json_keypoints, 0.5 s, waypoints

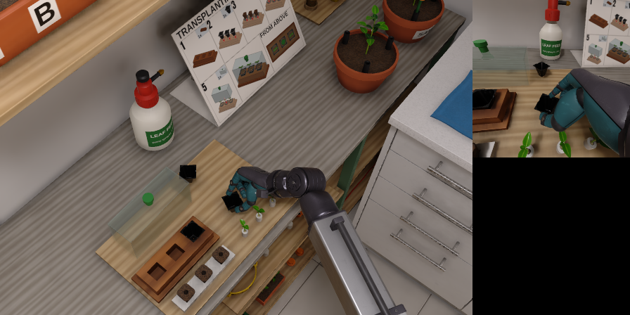R 760 -339 53, 28 47 -84, 86 -51 0, 19, tips 15 19 122, 15 70 123, 6 36 86, -9 31 77, -18 32 69. Base. Camera 392 208 1240, 30 -46 -84, -83 -55 0
{"arm": {"points": [725.8, -395.4, 153.5, 742.9, -328.8, 53.3, 776.2, -348.5, 53.3], "thumb": [14.7, 19.2, 121.8], "index": [14.8, 69.9, 123.0], "middle": [6.2, 35.9, 86.3], "ring": [-8.9, 31.1, 77.5], "little": [-18.1, 32.2, 69.5]}, "base": [0.0, 0.0, 0.000]}

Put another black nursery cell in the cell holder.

{"arm": {"points": [723.3, -380.7, 210.5, 752.2, -320.4, 110.2, 770.3, -333.0, 110.3], "thumb": [15.1, 23.4, 120.9], "index": [15.8, 60.6, 122.1], "middle": [6.2, 32.4, 78.4], "ring": [-8.8, 29.1, 70.0], "little": [-16.9, 31.5, 62.9]}, "base": [-0.1, 0.2, 0.000]}
